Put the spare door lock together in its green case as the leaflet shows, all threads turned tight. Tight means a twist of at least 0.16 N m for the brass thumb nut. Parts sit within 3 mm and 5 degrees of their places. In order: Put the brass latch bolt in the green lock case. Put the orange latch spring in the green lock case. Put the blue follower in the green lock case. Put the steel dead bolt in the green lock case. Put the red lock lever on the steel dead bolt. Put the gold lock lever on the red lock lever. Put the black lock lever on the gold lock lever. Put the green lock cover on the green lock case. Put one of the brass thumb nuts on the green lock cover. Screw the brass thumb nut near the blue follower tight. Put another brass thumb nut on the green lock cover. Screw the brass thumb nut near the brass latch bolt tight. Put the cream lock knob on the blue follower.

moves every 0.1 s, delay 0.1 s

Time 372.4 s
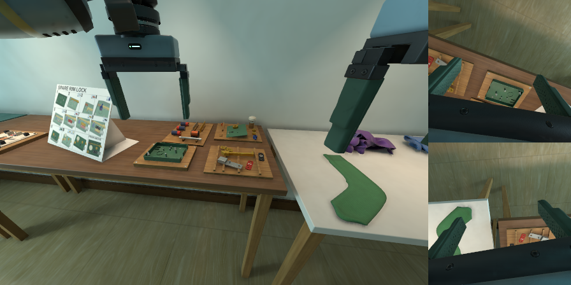C529 R549523285500600500400500495110e614504265 L471524317500600501400500495110e417500271 E498530

hold
B502501500
B508505498
B515510496
B523515495
B531519493
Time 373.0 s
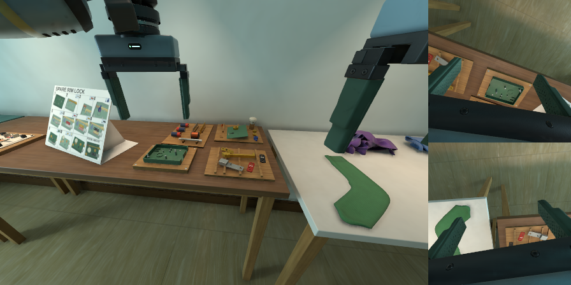C529 R549523285499600500400499495110e614504264 L471524317500600501400500495110e417500270 E498530

B538523491
B543527490
B548530489
B552533488
B556535487
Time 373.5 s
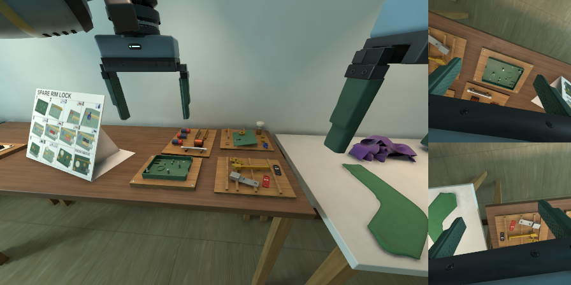C529 R549523285500600500400500495110e615504263 L471524317500600501400500495110e418500268 E498530

B558536487
B560537487
B560537486
B559536486
B557535487
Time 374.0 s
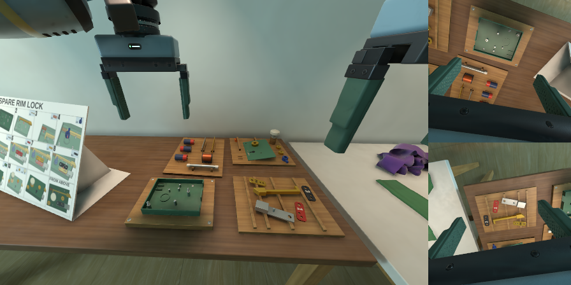C529 R549523285500600500400500495110e615504262 L471524317500600501400500495110e418500267 E498530

B554534488
B550532488
B546529489
B540525491
B534521493
